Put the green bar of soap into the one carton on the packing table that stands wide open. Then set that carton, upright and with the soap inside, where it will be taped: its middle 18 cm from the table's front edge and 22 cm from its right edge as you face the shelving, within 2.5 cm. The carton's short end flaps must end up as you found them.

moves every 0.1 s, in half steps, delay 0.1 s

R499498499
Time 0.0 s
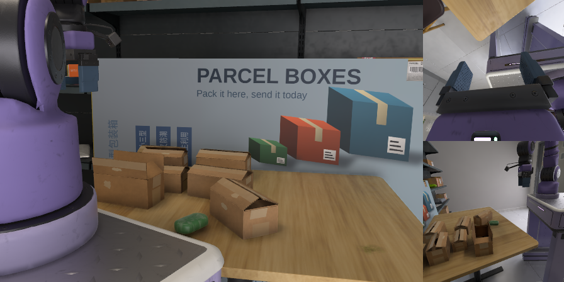C511 R428512449500600500582501443094e439383382

R510508501503500497500
R526524504507502495500
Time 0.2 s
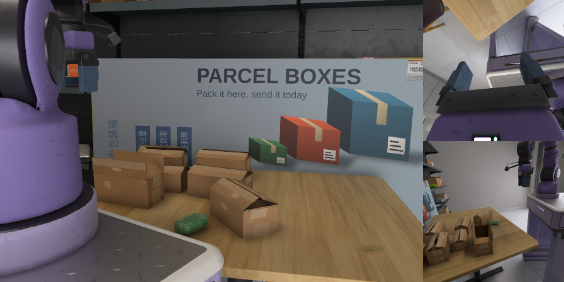C511 R429513449500600501582501443094e439383382

R546546506511502491500
R564566512515504486500
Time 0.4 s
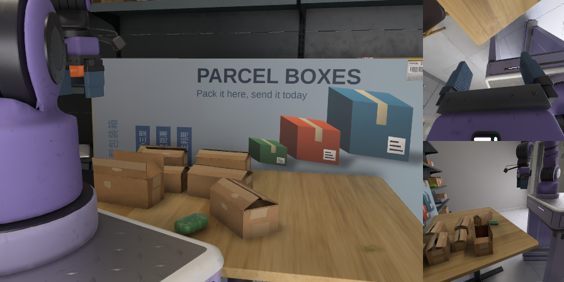C511 R432516450502600504582501442094e439384384

R580580515519504485500
R587586516522504482500
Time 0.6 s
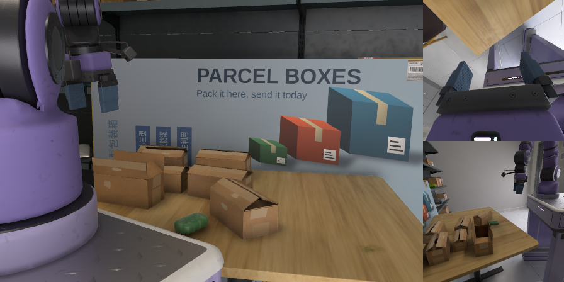C511 R443527452509599512581500441094e438388394

R589588518523504480500
R586586518522504482500
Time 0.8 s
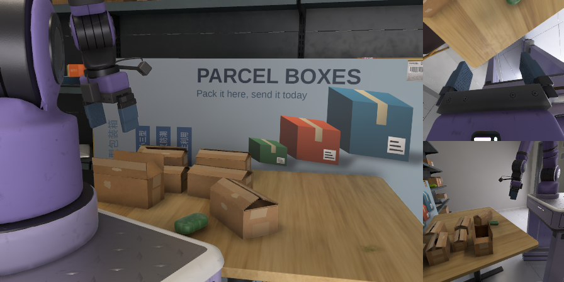C511 R450535454514597518580499440094e436390400

R587584516522504482500
R589588518523504480500
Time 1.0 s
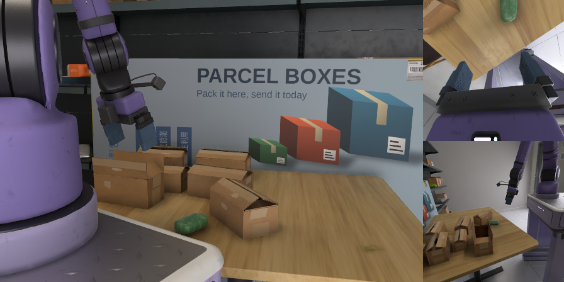C511 R460544456520595525579499438094e428398411

R583588518523504480500e447626622
R579590520523504480500e471636616
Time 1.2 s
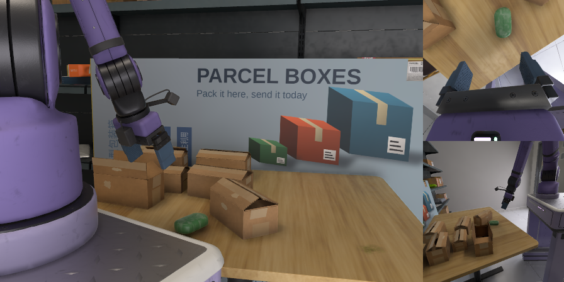C511 R471557459528590534577499437094e418416431

R571592520523504480500
R554594521522504482500
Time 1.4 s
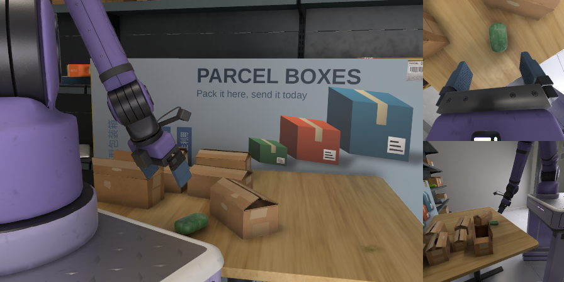C511 R477564461533586539576500436094e417424437

R535582518518504486500
R521564513512502489500e470608543
